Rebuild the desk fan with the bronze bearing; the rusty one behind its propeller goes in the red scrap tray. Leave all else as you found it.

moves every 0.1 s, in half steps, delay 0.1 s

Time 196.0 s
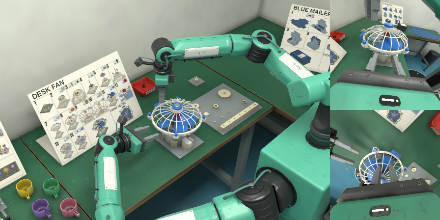C541 R503748554499600500505500600022e593701571 L492764523573525564566500425044e472755397

R592472544 L459426462e497462481
R592474544 L464432466
R592474546 L475452477
R590474545 L487470488
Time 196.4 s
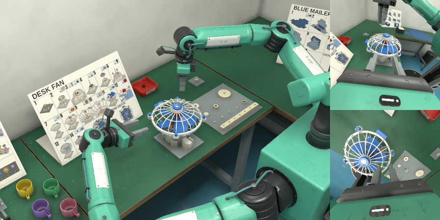C541 R523742563499600500505500600022e611698584 L483749515573525564566500425044e472748392

R592474546 L496484494
R592474544
R589478542e579496523 L503498499
R577486538
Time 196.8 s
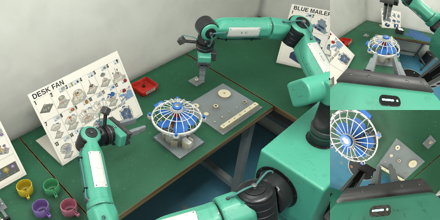C541 R542737573499600500505500600022e631697592 L481747514573525564566500425044e472746391

R556500527
R531510515
R513508505501500498500
R504502500
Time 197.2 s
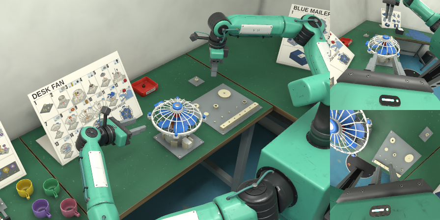C541 R552737578499600500505500600022e643697595 L481747514573525564566500425044e472747391

hold
hold
hold
hold
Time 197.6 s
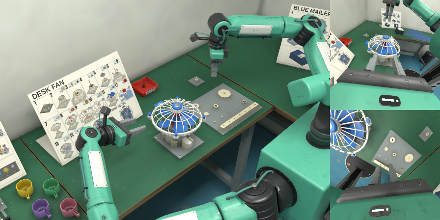C541 R552737578500600500505500600022e643697595 L481747514573525564566500425044e472747391

hold
hold
hold
hold
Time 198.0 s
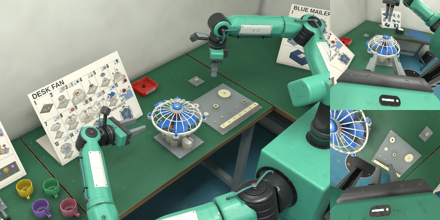C541 R552737578500600500505500600022e643697595 L481747514573525564566500425044e472747391

done
